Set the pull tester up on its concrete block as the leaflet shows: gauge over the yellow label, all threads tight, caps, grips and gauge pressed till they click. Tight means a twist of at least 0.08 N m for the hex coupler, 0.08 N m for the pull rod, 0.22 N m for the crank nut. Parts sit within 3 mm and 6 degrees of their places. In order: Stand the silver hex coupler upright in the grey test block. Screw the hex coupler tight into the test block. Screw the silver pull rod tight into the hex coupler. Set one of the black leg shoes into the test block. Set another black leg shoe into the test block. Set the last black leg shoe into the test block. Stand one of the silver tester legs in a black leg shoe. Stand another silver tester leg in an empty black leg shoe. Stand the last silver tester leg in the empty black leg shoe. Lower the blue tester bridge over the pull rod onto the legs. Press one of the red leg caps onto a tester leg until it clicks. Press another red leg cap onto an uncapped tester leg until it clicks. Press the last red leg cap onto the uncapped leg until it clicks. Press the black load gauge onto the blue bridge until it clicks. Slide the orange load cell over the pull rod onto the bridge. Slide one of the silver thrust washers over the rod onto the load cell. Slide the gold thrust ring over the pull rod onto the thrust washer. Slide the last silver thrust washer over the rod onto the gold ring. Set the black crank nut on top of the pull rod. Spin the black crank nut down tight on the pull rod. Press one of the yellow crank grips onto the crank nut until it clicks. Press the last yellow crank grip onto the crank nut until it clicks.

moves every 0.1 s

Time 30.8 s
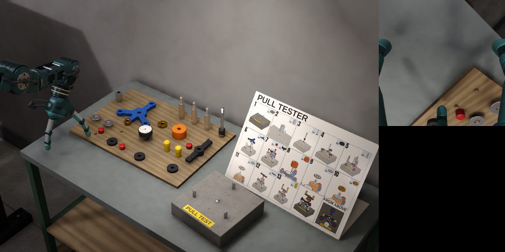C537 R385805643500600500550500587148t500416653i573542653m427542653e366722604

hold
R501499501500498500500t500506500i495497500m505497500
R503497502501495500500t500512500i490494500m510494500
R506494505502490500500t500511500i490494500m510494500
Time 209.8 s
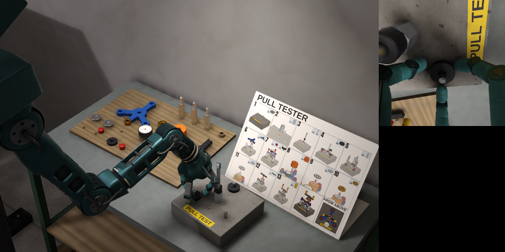C537 R500797559500600503401500484048t500467652i526515651m471517652e433755514

R500493499t500501500i501501501m502499500
R499483500t500507498i493496498m509495497
R500470502t500512497i485491495m515491495
R498464506500499500500t500512496i484491494m515491494
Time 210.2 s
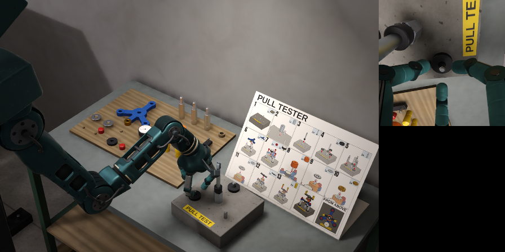C537 R500791559499600503401500484036t500472651i522512650m478513650e434754515

R492469523499495500500t500505499i493496498m506496498
R485478541499491501500t500494502i507504503m493504503
R480484551499488500500t500488503i515509505m485509505
R476486552500488500500t500489503i514508504m486508504
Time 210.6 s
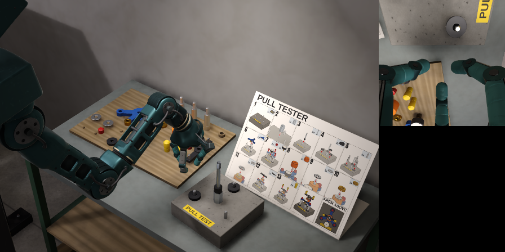C537 R493780576499600501404500470040t500469652i523514651m476514651e436750524

R473487550500488500500i509505502
R471487549500488500500
R469487547500488500500
R467488546500489500500
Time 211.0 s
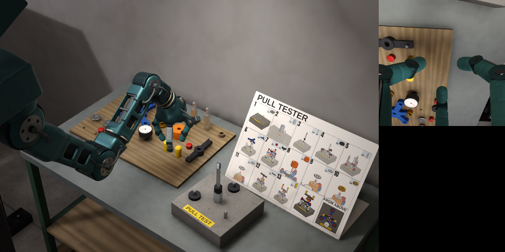C537 R480774596499600500411500454052t500465653i529517652m471517652e433744536

R465488544500489500500
R463488543500489500500
R461488541501489500500
R459488539501489500500
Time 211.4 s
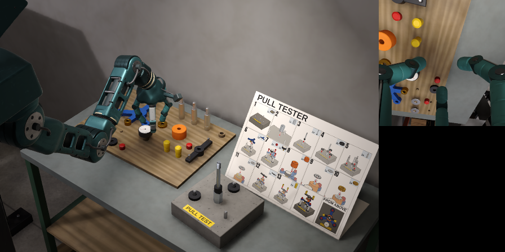C537 R464769614500600500419500441052t500465653i529517652m470517652e428738546

R457488537500489500500
R456488535500489500500
R454489533500490500500
R453489531500490500500
